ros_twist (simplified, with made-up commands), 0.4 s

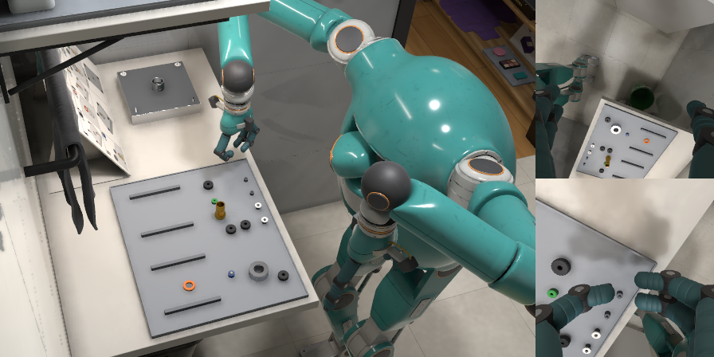R 313 -257 66, -1 0 -100, -90 -43 1, 18, tips 0 -18 130, 12 17 131, -12 17 131. L 339 320 320, -1 0 -100, 96 26 -1, 126, tips 0 75 145, 12 -74 147, -12 -74 147. Base. Camera 849 885 1350, -33 -59 -74, -90 42 6

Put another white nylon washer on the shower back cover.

right_twist: {linear: {x: 0.000, y: 0.253, z: -0.031}, angular: {x: -0.02, y: -0.01, z: 0.08}}
right_gripper: {position: 0.018}
right_thumb: {thumb_x: 0.000, thumb_y: 0.000, thumb_z: 0.000}
right_index: {index_x: 0.000, index_y: 0.000, index_z: 0.000}
right_middle: {middle_x: 0.000, middle_y: 0.000, middle_z: 0.000}
left_twist: {linear: {x: 0.000, y: 0.000, z: 0.000}, angular: {x: 0.00, y: 0.00, z: 0.00}}
left_gripper: {position: 0.126}
left_thumb: {thumb_x: 0.000, thumb_y: 0.000, thumb_z: 0.000}
left_index: {index_x: 0.000, index_y: 0.000, index_z: 0.000}
left_middle: {middle_x: 0.000, middle_y: 0.000, middle_z: 0.000}
cmd_vel: {linear: {x: 0.000, y: 0.000}, angular: {z: 0.000}}
